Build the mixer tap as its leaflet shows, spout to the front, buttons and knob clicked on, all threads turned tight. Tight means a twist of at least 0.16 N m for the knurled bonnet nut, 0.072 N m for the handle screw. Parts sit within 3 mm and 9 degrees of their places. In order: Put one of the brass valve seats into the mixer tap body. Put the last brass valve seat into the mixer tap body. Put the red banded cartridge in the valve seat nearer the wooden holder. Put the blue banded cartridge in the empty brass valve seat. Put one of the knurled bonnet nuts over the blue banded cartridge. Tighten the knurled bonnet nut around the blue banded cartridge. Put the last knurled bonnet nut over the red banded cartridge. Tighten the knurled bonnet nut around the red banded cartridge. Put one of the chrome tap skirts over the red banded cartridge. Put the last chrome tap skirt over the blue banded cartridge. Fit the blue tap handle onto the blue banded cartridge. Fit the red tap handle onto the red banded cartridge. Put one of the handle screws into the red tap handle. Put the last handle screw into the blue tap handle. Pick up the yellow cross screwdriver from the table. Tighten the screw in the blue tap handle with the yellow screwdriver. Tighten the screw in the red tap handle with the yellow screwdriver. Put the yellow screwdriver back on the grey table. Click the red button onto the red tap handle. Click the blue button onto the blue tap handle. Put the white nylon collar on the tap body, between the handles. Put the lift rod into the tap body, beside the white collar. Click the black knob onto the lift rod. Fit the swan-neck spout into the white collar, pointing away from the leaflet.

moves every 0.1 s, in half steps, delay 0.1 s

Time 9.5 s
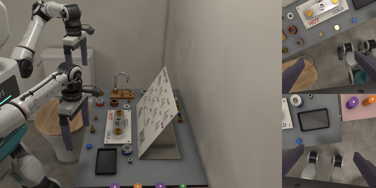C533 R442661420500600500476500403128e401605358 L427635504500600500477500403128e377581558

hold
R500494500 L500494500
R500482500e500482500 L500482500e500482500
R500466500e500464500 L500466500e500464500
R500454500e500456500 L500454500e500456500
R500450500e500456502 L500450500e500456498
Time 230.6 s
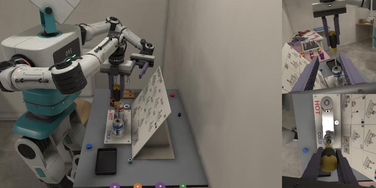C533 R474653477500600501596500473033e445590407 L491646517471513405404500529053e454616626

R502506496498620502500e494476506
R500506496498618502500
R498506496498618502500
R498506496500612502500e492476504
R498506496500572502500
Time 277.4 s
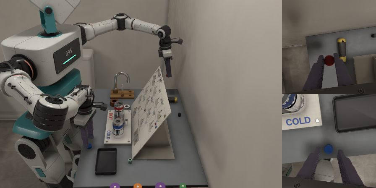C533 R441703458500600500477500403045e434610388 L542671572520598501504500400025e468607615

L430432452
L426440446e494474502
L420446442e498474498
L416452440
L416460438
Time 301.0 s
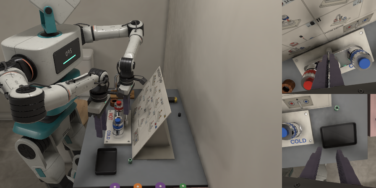C533 R459678446500600500477500403037e424597381 L483688496500600500477500403005e492604569

hold
hold
hold
hold
hold
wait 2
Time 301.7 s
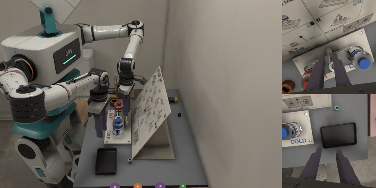C533 R459678446500600500477500403037e424597381 L483688496500600500477500403020e492604569

L500488500
L500464500
L508450502500498500500
L518452506500496500500
L534450514500492500500
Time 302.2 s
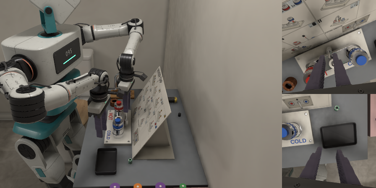C533 R459678446500600500477500403037e424597381 L484682496500600500477500403020e492601570

L550436520500490500500
L562424526500488500500
L564420526502486500500e488464522
L566420526502486500500e488462514
L568418526500486500500
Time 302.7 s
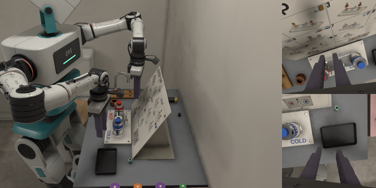C533 R459678446500600500477500403037e424597381 L498664501500600500487500401020e489594576

L572420528500484500500
L574424528502484500500
L578438526502488500500
L584456528500492498500
L584484530500496498514
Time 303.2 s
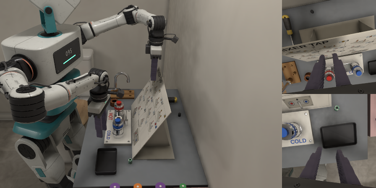C533 R459678446500600500477500403037e424597381 L517643509499600500501500400020e487587577

L580514530
L570548528502506500500
L558574528500514502500
L546592526500520502500
L536602526500522500500e508540504
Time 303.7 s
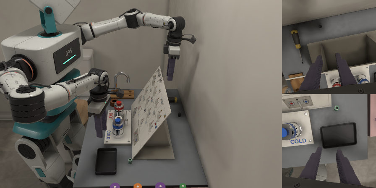C533 R459678446500600500477500403037e424597381 L537649517498600500498500400034e490592573

L528604524500524502500
L524604524500524502500
L524604524502524502500
L524604522502522502500
L522598518500516502500
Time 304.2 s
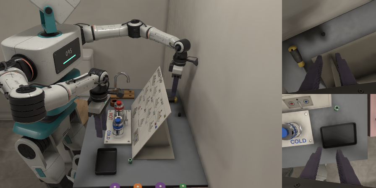C533 R459678446500600500477500403037e424597381 L545677524495600501475500403034e492605571

L518586514500510502500
L516572508500506496500
L516562500498504490500
L520546494494508482500
L526528488490512476500
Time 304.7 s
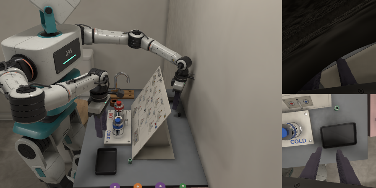C533 R459678446500600500477500403037e424597381 L550700526496600501466500406034e492617567

L526508486488514472500
L526492486488514472500
L524484490488512476500
L518486492490508482500
L510490496494504490500
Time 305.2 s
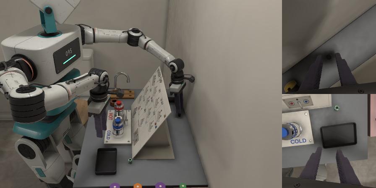C533 R459678446500600500477500403037e424597381 L557702523518598491455500411034e490617578

L504494498498502496500
hold
L500500500
hold
Le504488494
Le504474492
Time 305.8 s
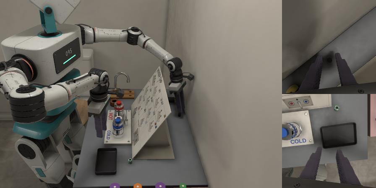C533 R459678446500600500477500403037e424597381 L559700522523597488453500412034e490617581

Le506466488
Re500502500 L498500498e504466486
Le504466484
Le502464484
Le502468482
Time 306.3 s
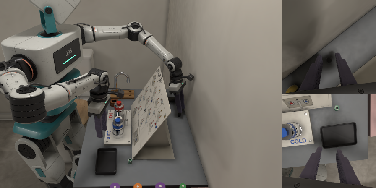C533 R459678446500600500477500403037e424597381 L558701522523597488453500412034e491608578

hold
Le500490494
hold
hold
hold
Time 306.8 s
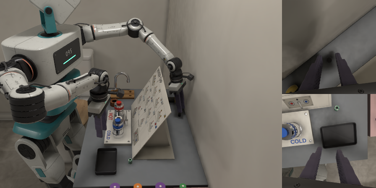C533 R459678446500600500477500403037e424597381 L558700522523597488453500412034e491603575

L500524504
L500544506e504538500
L498548504e502546506
Re500496500 L500536502e500540506
L500520500
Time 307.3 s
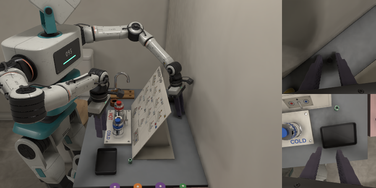C533 R459678446500600500477500403037e424597381 L558708523523597488453500412034e491610575

hold
hold
L500500500500500500466
hold
hold
hold
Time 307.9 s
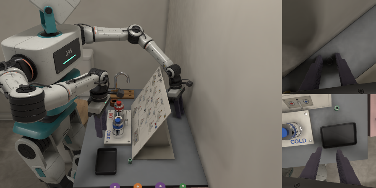C533 R459678446500600500477500403037e424597381 L558710523523597488453500412034e491613575

hold
hold
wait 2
L494490502502496504500
L488480504506492512500
L480478506510488522500
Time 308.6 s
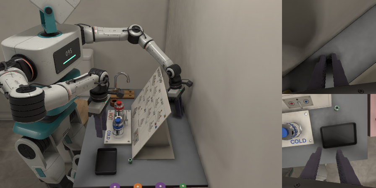C533 R459678446500600500477500403037e424597381 L558710523522597489454500411015e491612575

L472478510514486532500
L470470510514488532500
L474458504512492528500
L480446500508494518500
L484438498504496510500
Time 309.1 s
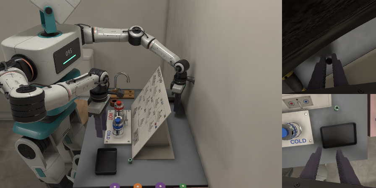C533 R459678446500600500477500403037e424597381 L551701525498600500464500407015e493611565

L482426494500498502500
L480416490498496496500
L478406486498496492500
L478400482498496492500e484434528
L478398478498496492500e482436520
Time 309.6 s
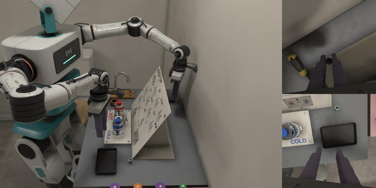C533 R459678446500600500477500403037e424597381 L546680523498600501467500406015e491599570

L476400478496494492500e482442518
L474400476496496492500
L472402476496498492500
L464408474498500492500
L454418474498500492500
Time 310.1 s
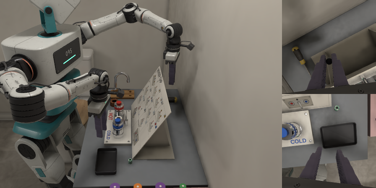C533 R459678446500600500477500403037e424597381 L539653517507600498471500404015e486583576

L442442472498502492500
L432468472498506494500e478470518
L424502472498508496500e484480518
L422530472498508496500e490492518
L424554472498508496500e496502512
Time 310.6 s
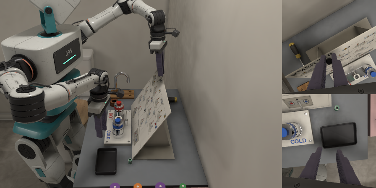C533 R459678446500600500477500403037e424597381 L522640509515599496467501406015e480574580

L426568474498508496500e502508504
L428574474496508496500e506510498
L430574472496510496500
L430576474496510496500
L432576474498508496500
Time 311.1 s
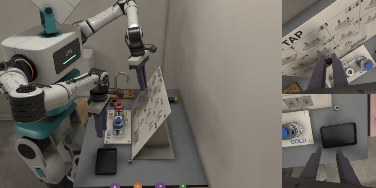C533 R459678446500600500477500403037e424597381 L502658502519598492460500408015e481575580

L436572476498508496500
L442566478496508496500
L454550482e512508464
L468532488498504498500
L484516494
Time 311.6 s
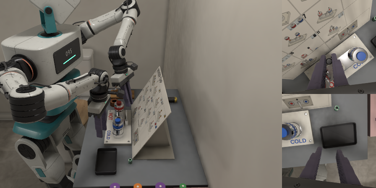C533 R459678446500600500477500403037e424597381 L486676496522597488454500411015e485578570

hold
hold
hold
L502512500
L502522500
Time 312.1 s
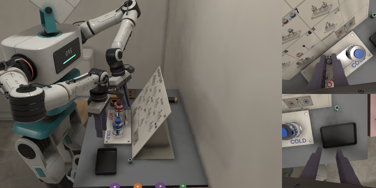C533 R459678446500600500477500403037e424597381 L484678495523597488453500412015e486579568

L500526500
L500522500
L500512500
hold
hold
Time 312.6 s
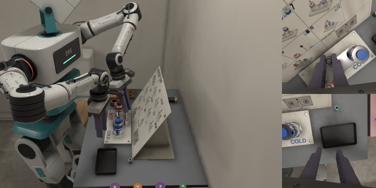C533 R459678446500600500477500403037e424597381 L484683495523597488453500412015e487582567

L500504502
hold
L500508502
L500510502
L500514502
L498516502
hold
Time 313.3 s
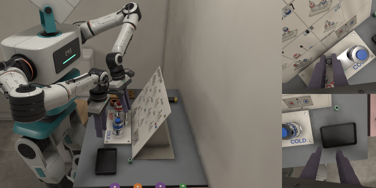C533 R459678446500600500477500403037e424597381 L485684495523596487453500412015e487582567

hold
L500510504
L500504504
hold
hold
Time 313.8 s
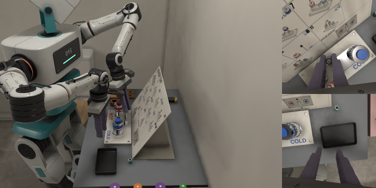C533 R459678446500600500477500403037e424597381 L484684495523597487453500412015e487582567

hold
L500504500500500500512
hold
hold
hold
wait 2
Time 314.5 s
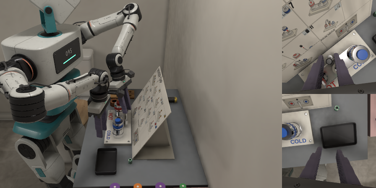C533 R459678446500600500477500403037e424597381 L484684495523597488453500412027e487582567

L500488502
L500466502
L500458510502500502500
L498464526504500506500
L500476554506500512503
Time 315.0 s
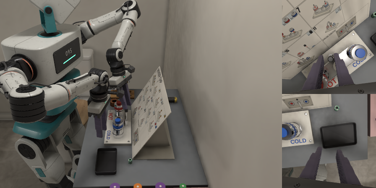C533 R459678446500600500477500403037e424597381 L484678497522597488453500412027e486580569

L502484586510500518500e476500584
L498494604512500522500e472508594
L496502606512500522500e470518588
L498512588512500518500
L500520560508500514500
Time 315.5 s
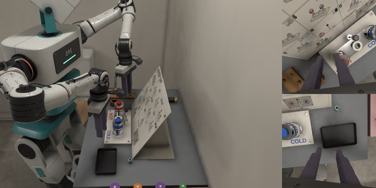C533 R459678446500600500477500403037e424597381 L484675521505600497453499412030e479581591

L500518532506500508500
L500508514
hold
L500500500
hold
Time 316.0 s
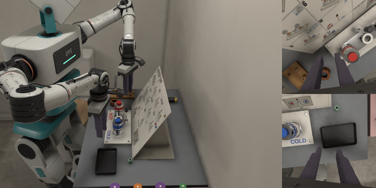C533 R459678446500600500477500403037e424597381 L484678527500600500453500412030e477584597

B496500500
B484500500
B470500500
B465500500
B471500500
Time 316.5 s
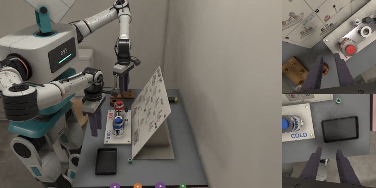C533 R451678448499600500477500403037e418597383 L476678529500600500453500412030e471584599

hold
hold
hold
L496490522500492500500 B499500500
L488478548500486500508e470526556
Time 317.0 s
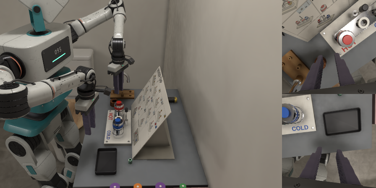C533 R446678450500600500477500403037e411597385 L471678531500600500453500412030e464584601

L486470572500478502500
L490468586502472502500
L488466590502470502500
L484466594502470502500e416564584
L484470596502470502500
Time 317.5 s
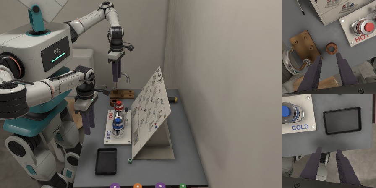C533 R445678450500600500477500403037e410597385 L467669553499600500475499403038e448593622

L486476596502470502500
L486484590502472502500
L488496580502476502500
L492510556504482502500
L496520530504490502500
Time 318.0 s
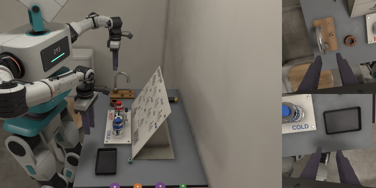C533 R445678450500600500477500403037e410597385 L463665576498600498500498400038e425614637

L498514512502496502500
L500504504
hold
hold
L502524500
L502550500
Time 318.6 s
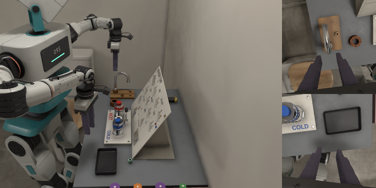C533 R445678450500600500477500403037e410597385 L463668578497600500503500400038e421617638

L500568502
L498578500
L498580500
L498572500e502488500
L500554500e506482500
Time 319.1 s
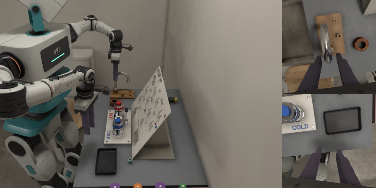C533 R445678450500600500477500403037e410597385 L463686578497600500503500400038e419618638

L500538500500500498500e502492500
L500518500
hold
hold
L500500500500500500462
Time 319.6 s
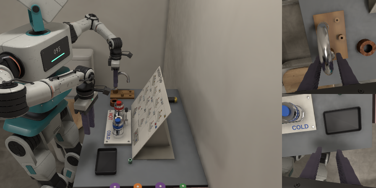C533 R445678450500600500477500403037e410597385 L463695579497600500503500400038e420615638

hold
hold
hold
hold
hold
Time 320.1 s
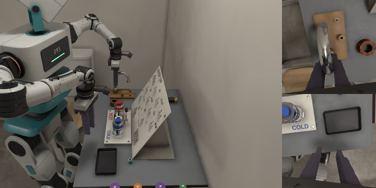C533 R445678450500600500477500403037e410597385 L463695579497600500503500400018e420615638

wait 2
L500476500
L500456498
L502452492500492500500
L502458482500480500500
L506458458500456500500
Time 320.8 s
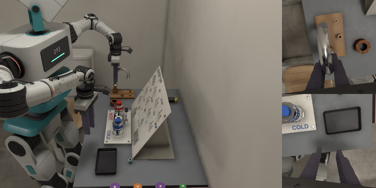C533 R445678450500600500477500403037e410597385 L463687577497600500508500400018e420615638

L508452438500434500500
L510450426500422500500
L510452420500416500500
L510456418500412500500e582450454
L512460418500412498500e576446448
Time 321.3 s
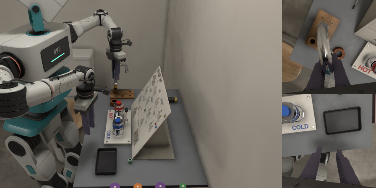C533 R445678450500600500477500403037e410597385 L465674559498600499568501426018e438607632

L512462420500412498500e568444442
L510464420500412500500
L510468420500412500500
L510472420500412500500
L510474420500412498500e544454424
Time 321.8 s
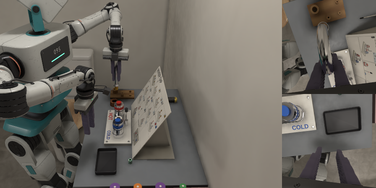C533 R445678450500600500477500403037e410597385 L468664537500600499600500500018e457592614

L510478420500412498500e536454424
L510482420500412500500e530458422
L510488420498412500500e524462420
L510496422500412500500
L510506422500412500500
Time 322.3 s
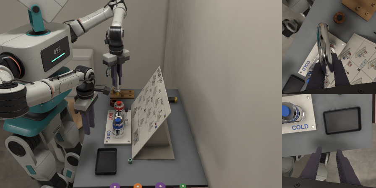C533 R445678450500600500477500403037e410597385 L470660515500600500567500574018e467580592

L508522422500414500500
L508540426500420500500
L506560444500438500500
L506570462498458500500
L504560482498476500500
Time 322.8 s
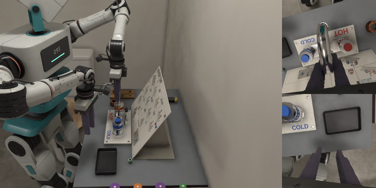C533 R445678450500600500477500403037e410597385 L472670497500600501504499600018e472579569

L502544494
L500522500e502504494
hold
hold
L500500500
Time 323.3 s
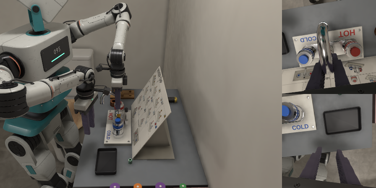C533 R445678450500600500477500403037e410597385 L473678495500600500497500600018e474582565

hold
L500506500500498500500
L502512498
L502518498500500500500
L500518500
L500516500
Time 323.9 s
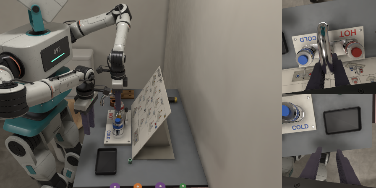C533 R445678450500600500477500403037e410597385 L473681495500600500496500600018e474584564

L500514500
L500508500
L500504500
hold
hold
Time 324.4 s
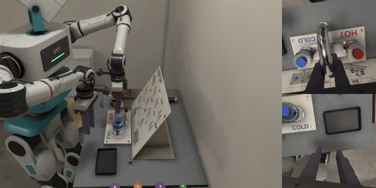C533 R445678450500600500477500403037e410597385 L473684495500600500496500600018e475585563

L502510498
L502514498
L502516498
L502514498
L502508498
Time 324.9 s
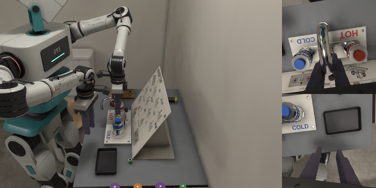C533 R445678450500600500477500403037e410597385 L473687495500600500496499600018e476587563

hold
hold
L502504500498500500516
hold
hold
